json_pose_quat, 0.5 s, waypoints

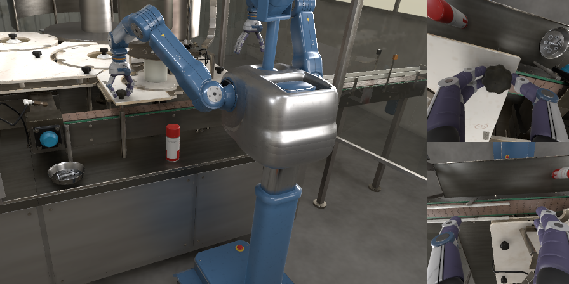R 547 -224 493, 0 0 -100, 0 100 0, 126, tips 0 -75 146, 12 74 147, -12 74 147. L 554 423 325, 1 -1 -100, -19 98 -1, 37, tips 0 27 145, 12 -27 146, -12 -26 147. Camera -998 793 905, 78 -43 -46, -45 -89 7
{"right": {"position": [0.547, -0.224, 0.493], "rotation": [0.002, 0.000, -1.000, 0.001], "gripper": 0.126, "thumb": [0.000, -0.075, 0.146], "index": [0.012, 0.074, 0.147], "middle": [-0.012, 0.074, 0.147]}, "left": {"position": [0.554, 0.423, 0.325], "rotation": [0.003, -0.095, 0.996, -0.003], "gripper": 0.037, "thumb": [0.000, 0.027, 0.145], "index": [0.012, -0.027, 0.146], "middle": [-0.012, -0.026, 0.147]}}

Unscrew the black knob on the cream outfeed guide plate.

{"right": {"position": [0.547, -0.225, 0.493], "rotation": [0.001, 0.000, -1.000, 0.000]}, "left": {"position": [0.554, 0.422, 0.328], "rotation": [0.002, -0.650, 0.760, -0.003], "gripper": 0.022, "thumb": [0.000, -0.016, 0.121], "index": [0.012, 0.007, 0.132], "middle": [-0.012, 0.010, 0.130]}}
